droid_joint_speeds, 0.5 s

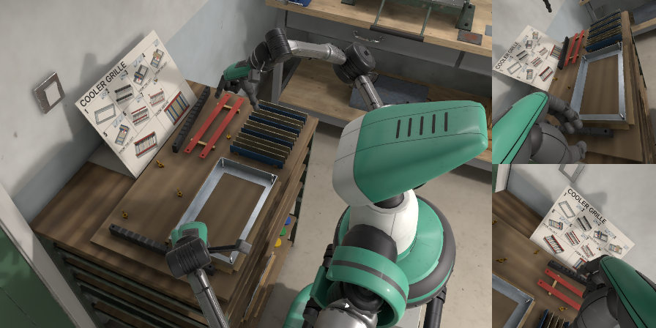R joints 124 49 -74 104 -97 98 -127, 508 -167 298, 0 0 -100, 100 0 0, 72, tips 15 -12 123, 15 106 124, 6 43 75, -10 40 67, -21 39 60. L joints 112 86 -74 120 120 -77 -18, 404 247 203, -1 -6 -100, -55 84 -4, 18, tips 16 -30 124, 23 -63 125, 6 -64 124, -10 -40 65, -21 -39 59. Torso joints 202. Base. Camera 121 662 1080, 26 -60 -75, -91 -40 1

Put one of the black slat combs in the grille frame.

[-0.03, -0.03, 0.01, -0.02, 0.04, -0.02, 0.03, 0.25, 0.000, 0.000, 0.000, 0.000, 0.000, 0.000, 0.000, 0.000, 0.000, 0.000, 0.000, 0.000, 0.000, 0.000, 0.000, 0.00, 0.00, 0.00, 0.00, 0.00, 0.00, 0.00, 0.76, 0.000, 0.000, 0.000, -0.001, -0.003, 0.000, 0.000, 0.000, 0.000, 0.000, 0.000, 0.000, -0.001, -0.002, -0.001, 0.000, 0.000, 0.000, 0.000]
